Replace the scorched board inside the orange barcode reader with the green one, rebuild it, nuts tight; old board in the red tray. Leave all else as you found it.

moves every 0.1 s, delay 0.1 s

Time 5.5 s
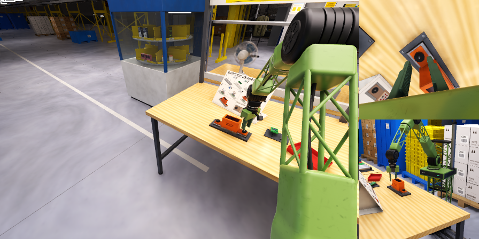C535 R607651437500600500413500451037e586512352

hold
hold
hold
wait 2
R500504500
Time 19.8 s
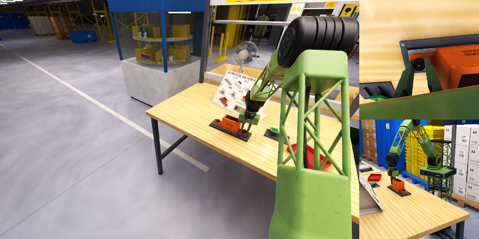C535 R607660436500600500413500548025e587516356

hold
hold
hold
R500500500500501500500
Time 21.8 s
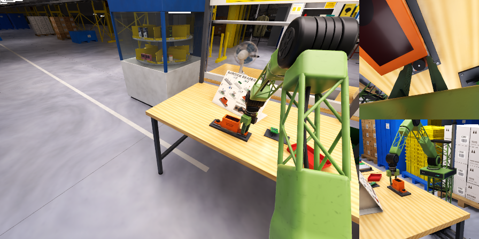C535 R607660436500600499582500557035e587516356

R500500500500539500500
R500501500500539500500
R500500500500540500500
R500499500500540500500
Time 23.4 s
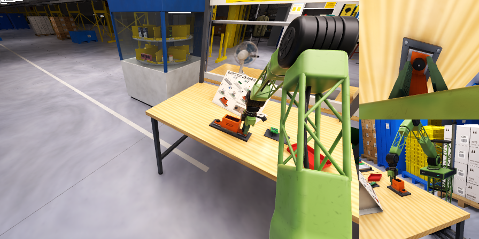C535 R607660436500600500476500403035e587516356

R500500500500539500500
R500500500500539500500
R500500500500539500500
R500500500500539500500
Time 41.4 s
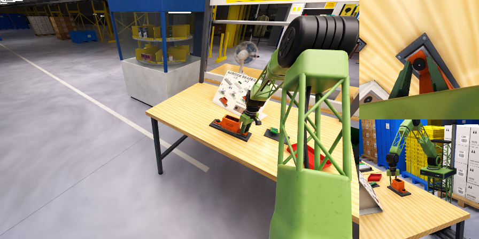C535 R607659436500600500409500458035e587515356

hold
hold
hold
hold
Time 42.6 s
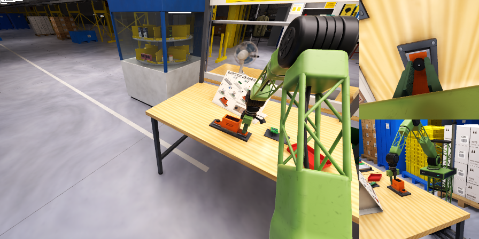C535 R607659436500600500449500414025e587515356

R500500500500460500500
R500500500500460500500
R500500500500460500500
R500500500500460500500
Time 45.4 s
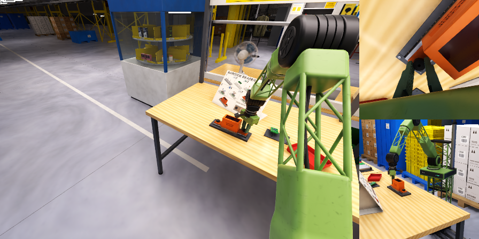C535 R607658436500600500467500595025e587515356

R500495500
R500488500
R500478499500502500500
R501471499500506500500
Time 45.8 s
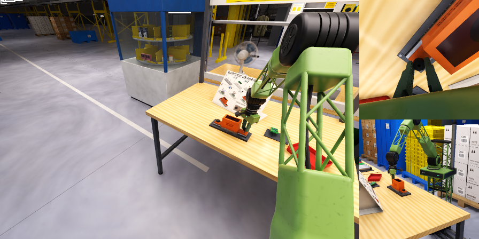C535 R607655436500600500468500595025e586514354

R506471496500520500500
R510478492500535500500
R512489491500541500500
R512497490500542500500
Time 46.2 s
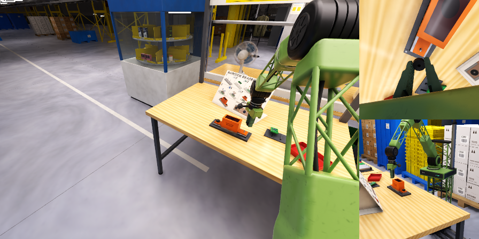C535 R610644434500600500505500600025e586508348

R512502491499543500500
R511502491500543500500
R511501491500542500500
R512501490500542500500
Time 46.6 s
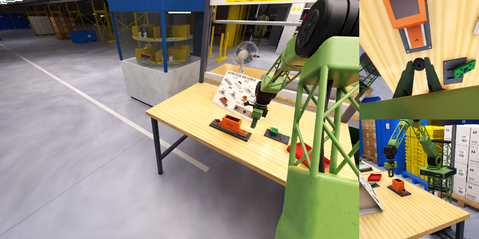C535 R615644430500600500565500576025e589507345

R512502491500543500500
R511501491500543500500
R512501491500543500500
R512503491500542500500
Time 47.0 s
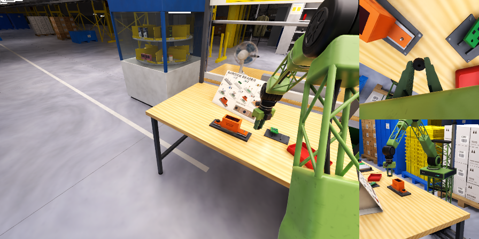C535 R620645426500600500598500521025e592506343

R511514492500538500500
R508526493500532500500
R505533496500519500500
R502533498500507500500
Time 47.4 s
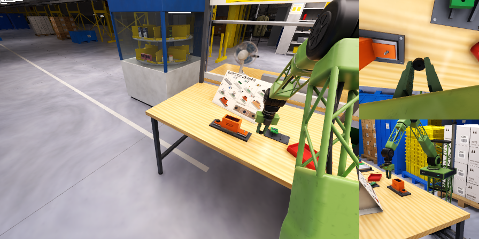C535 R624653422500600500595500469025e596507344

R500532500
R500528500
R500519500
R500511500500500500511
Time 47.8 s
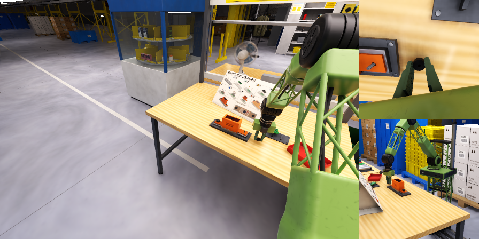C535 R624666422500600500594500466025e598514351

R500505500
hold
hold
hold
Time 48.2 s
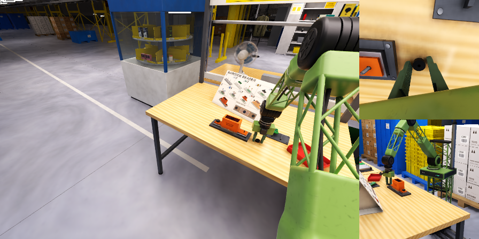C535 R624668422500600500594500466036e599516353

hold
R500495500
R500489500
R500479500
R500470500
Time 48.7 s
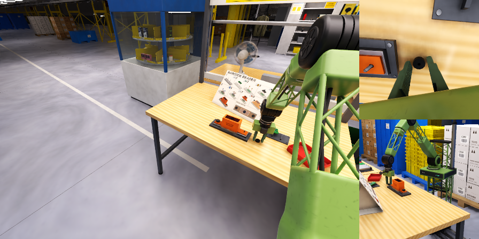C535 R624665422500600500594500466036e599515351

R498462501500502500500
R494459505500507500500
R485467513500518500500
R475477519500529500500
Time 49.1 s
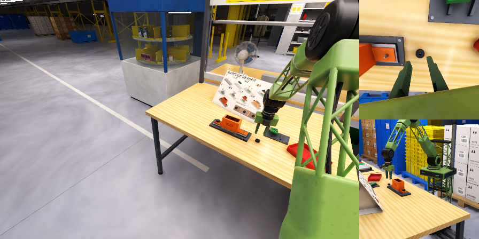C535 R623650423500600500592500461036e595507344

R471486523500534500500
R471491523500535500500
R471494524500536500500
R470495524500536500500
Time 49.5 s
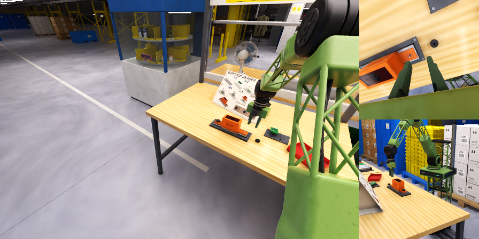C535 R612642432500600500564500423036e587506346

R470494523500536500500
R471494524500536500500
R471494524500536500500
R471494523501535500500
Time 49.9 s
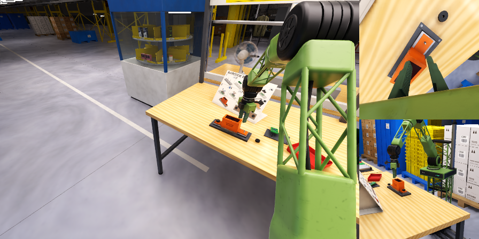C535 R598640443500600499514499401036e580509351

R470494523501535500500
R471494524500536500500
R471495524500536500500
R471495523501536500500
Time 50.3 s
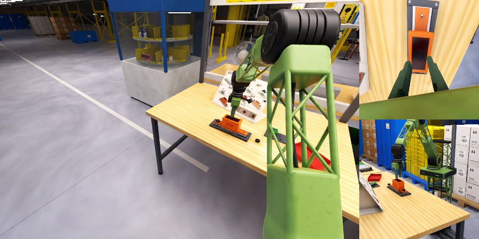C535 R585637453501600499460500408036e573513356

R470496523501536500500
R474506521500532500500
R480521516500524501500
R488531510501515501500
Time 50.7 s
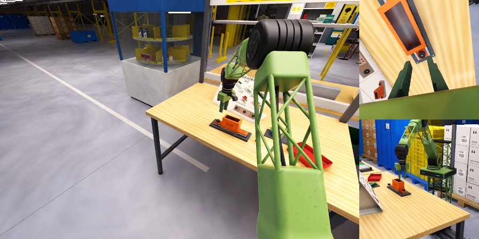C535 R573636463501600499419500441036e566518362

R495534504
R499527500500501500500
R501517500
R500508500
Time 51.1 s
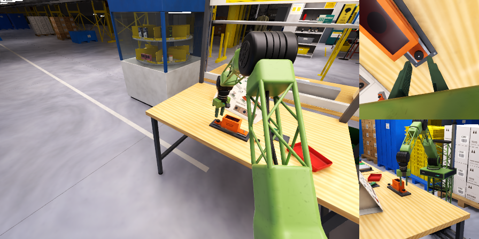C535 R570650466500600500412500452036e564525368

R500504499
R500503500
hold
hold
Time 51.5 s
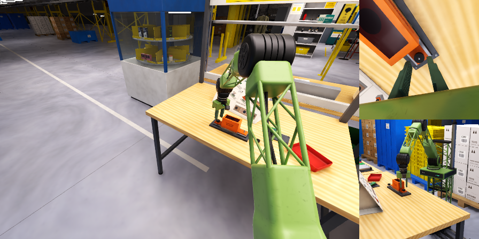C535 R570652466500600500412500452036e565526369

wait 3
R500504499
R500508499
R500514500
R500517500
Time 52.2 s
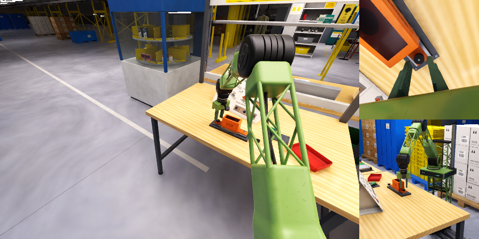C535 R570654466500600500412500452036e565527370

R500515500
R500508500500500500464
R500503500
hold
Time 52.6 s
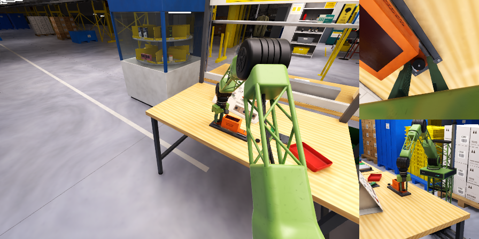C535 R570660466500600500412500452036e565529372

hold
R500500500
hold
R500500500500497500500
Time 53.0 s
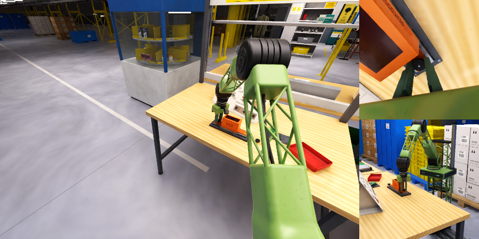C535 R570660466500600500412500452025e565530372

R500500500500483500500
R500500500501467500500
R500500500500460500500
R500500500500459500500
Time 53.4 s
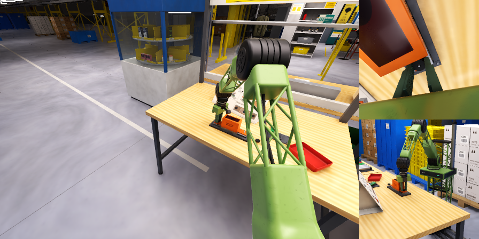C535 R570660466500600500427500431025e565529372

R500500500500459500500
R500500500500459500500
R500500500500459500500
R500500500500459500500
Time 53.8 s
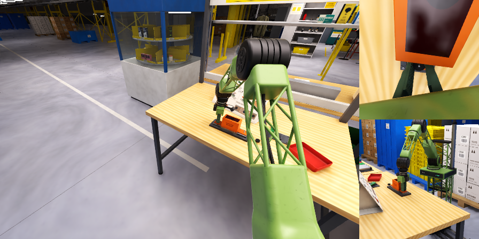C535 R570660466500600500482500402025e565529372

R500500500500460500500
R500500500500460500500
R500500500500459500500
R500500500500459500500
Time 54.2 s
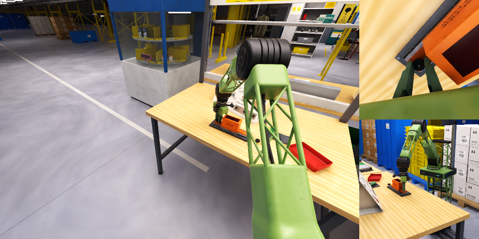C535 R570660466500600500542500409025e565529372

R500500500500459500500
R500500500500459500500
R500500500500459500500
R500500500500459500500
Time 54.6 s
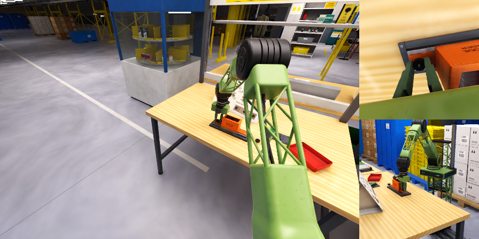C535 R570660466500600500587500451025e565529372

R500500500500459500500
R500500500500460500500
R500500500500460500500
R500500500500459500500
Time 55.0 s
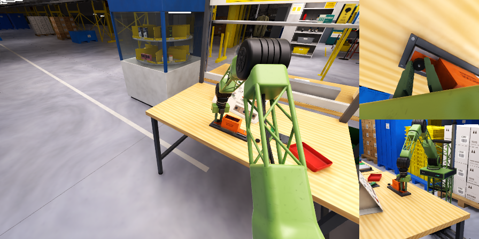C535 R570660466500600500599500511025e565529372

R500500500500459500500
R500500500500459500500
R500500500500459500500
R500500500500459500500
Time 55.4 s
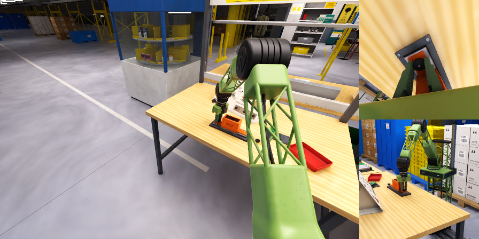C535 R570660466500600500574500568025e565529372

R500500500500459500500
R500500500500459500500
R500500500500460500500
R500500500500460500500
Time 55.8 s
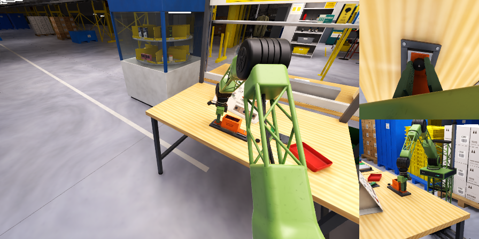C535 R570660466500600500520500598025e565529372

R500500500500459500500
R500500500500459499500
R500500500500459499500
R500500500500459500500
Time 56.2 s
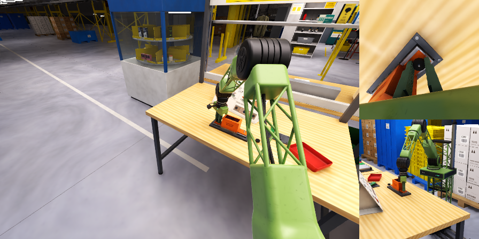C535 R570660466500600500459500591025e565529372

R500500500500459500500
R500500500500459500500
R500500500500462500500
R500500500500477500500
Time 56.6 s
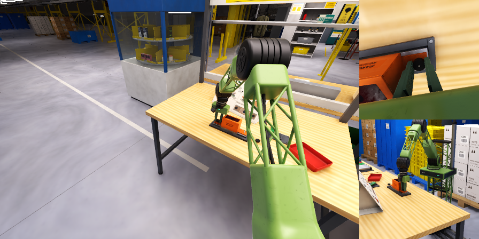C535 R570660466500600500413500550025e565529372

R500500500500492500500
hold
hold
R500500500500500500510
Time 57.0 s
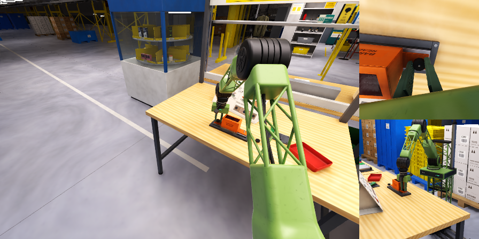C535 R570660466500600500405500531025e565529372

hold
hold
hold
R500500500500503500500
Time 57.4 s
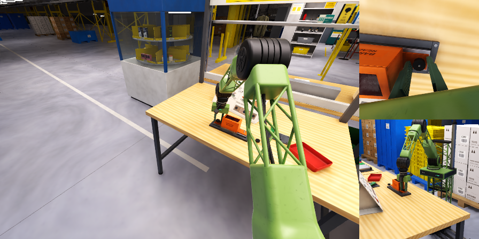C535 R570660466500600500405500531035e565529372

R500500500500517500500
R500500500500532500500
R500500500500538500500
R500500500500539500500
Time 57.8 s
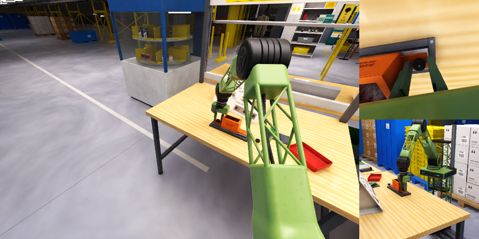C535 R570660466500600500420500560035e565529372

R500500500500539500500
R500500500500539500500
R500500500500540500500
R500500500500540500500
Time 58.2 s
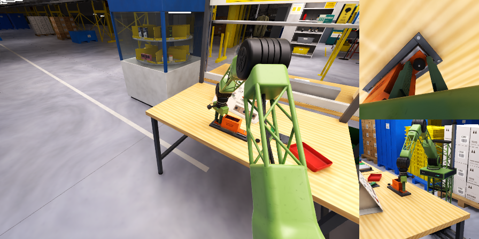C535 R570660466500600500468500595035e565529372

R500500500500539500500
R500500500500539500500
R500500500500539500500
R500500500500540500500
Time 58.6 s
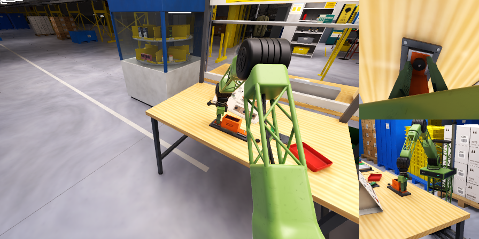C535 R570660466500600500527500596035e565529372

R500500500500540500500
R500500500500539500500
R500500500500539500500
R500500500500539500500
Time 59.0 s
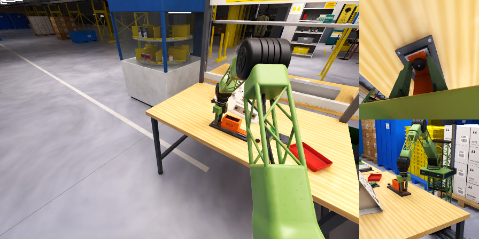C535 R570660466500600500577500564035e565529372

R500500500500539500500
R500500500500540500500
R500500500500540500500
R500500500500539500500
